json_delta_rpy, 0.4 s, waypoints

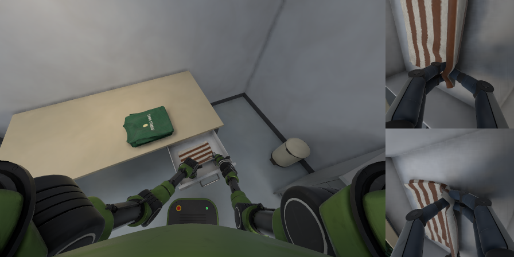R 482 -169 713, 45 19 -87, -80 -34 -49, 0, tips 0 -7 142, 12 6 144, -12 6 144. L 402 33 713, 46 20 -87, -80 -33 -50, 0, tips 0 6 141, 12 -6 144, -12 -7 144. Base. Head 0 57. Camera 102 -1 1752, 54 0 -84, 0 -100 0

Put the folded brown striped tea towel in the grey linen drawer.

{"right": {"position": {"x": -2.3, "y": -1.3, "z": -2.7}, "rotation": {"roll": 0.0, "pitch": 0.1, "yaw": 0.0}, "thumb": {"thumb_x": 0.0, "thumb_y": 20.1, "thumb_z": -11.9}, "index": {"index_x": 0.0, "index_y": -16.2, "index_z": -7.8}, "middle": {"middle_x": 0.0, "middle_y": -15.1, "middle_z": -7.7}}, "left": {"position": {"x": -2.7, "y": -0.6, "z": -2.9}, "rotation": {"roll": -0.1, "pitch": 0.1, "yaw": -0.1}, "thumb": {"thumb_x": 0.0, "thumb_y": -19.2, "thumb_z": -11.3}, "index": {"index_x": 0.0, "index_y": 16.7, "index_z": -8.6}, "middle": {"middle_x": 0.0, "middle_y": 15.0, "middle_z": -7.4}}, "base": {"forward": -0.1, "left": 0.1, "turn_left": 0.0}, "head": {"pan": -0.1, "tilt": 0.1}}
